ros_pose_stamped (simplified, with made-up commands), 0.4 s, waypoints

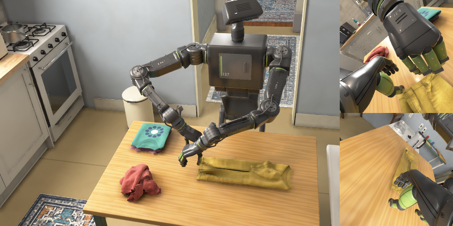R 397 -155 67, 0 1 -100, 0 100 1, 46, tips 15 16 124, 21 77 125, 4 77 125, -12 78 122, -28 80 109. L 509 -144 68, -2 -2 -100, -1 100 -2, 46, tips 15 -17 125, 21 -77 125, 4 -77 125, -12 -78 122, -27 -80 109. Base. Camera 1891 276 1352, -78 -28 -56, -28 95 -9
right_pose: {position: {x: 0.3974, y: -0.1549, z: 0.0665}, orientation: {x: 0.002, y: 1.000, z: 0.003, w: 0.001}}
right_gripper: {position: 0.0459}
right_thumb: {thumb_x: 0.0149, thumb_y: 0.0163, thumb_z: 0.1245}
right_index: {index_x: 0.0208, index_y: 0.0771, index_z: 0.1254}
right_middle: {middle_x: 0.0038, middle_y: 0.0772, middle_z: 0.1253}
right_ring: {ring_x: -0.0122, ring_y: 0.0781, ring_z: 0.1215}
right_little: {little_x: -0.0276, little_y: 0.0799, little_z: 0.1094}
left_pose: {position: {x: 0.5089, y: -0.1436, z: 0.0678}, orientation: {x: 0.006, y: -1.000, z: 0.009, w: 0.009}}
left_gripper: {position: 0.0456}
left_thumb: {thumb_x: 0.0151, thumb_y: -0.0166, thumb_z: 0.1245}
left_index: {index_x: 0.0209, index_y: -0.0773, index_z: 0.1252}
left_middle: {middle_x: 0.0039, middle_y: -0.0772, middle_z: 0.1253}
left_ring: {ring_x: -0.0122, ring_y: -0.0779, ring_z: 0.1216}
left_little: {little_x: -0.0274, little_y: -0.0800, little_z: 0.1094}
base: {forward: 0.0000, left: 0.0000, turn_left: 0.000}

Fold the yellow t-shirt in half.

right_pose: {position: {x: 0.3971, y: -0.1563, z: 0.0665}, orientation: {x: 0.002, y: 1.000, z: 0.005, w: 0.001}}
right_gripper: {position: 0.0458}
right_thumb: {thumb_x: 0.0150, thumb_y: 0.0167, thumb_z: 0.1245}
right_index: {index_x: 0.0208, index_y: 0.0777, index_z: 0.1253}
right_middle: {middle_x: 0.0039, middle_y: 0.0772, middle_z: 0.1252}
right_ring: {ring_x: -0.0122, ring_y: 0.0782, ring_z: 0.1215}
right_little: {little_x: -0.0276, little_y: 0.0801, little_z: 0.1094}
left_pose: {position: {x: 0.5089, y: -0.1444, z: 0.0676}, orientation: {x: 0.001, y: -1.000, z: 0.006, w: 0.009}}
left_gripper: {position: 0.0458}
left_thumb: {thumb_x: 0.0152, thumb_y: -0.0164, thumb_z: 0.1245}
left_ring: {ring_x: -0.0121, ring_y: -0.0780, ring_z: 0.1216}
left_little: {little_x: -0.0274, little_y: -0.0802, little_z: 0.1093}
base: {forward: 0.0133, left: 0.0353, turn_left: -0.002}
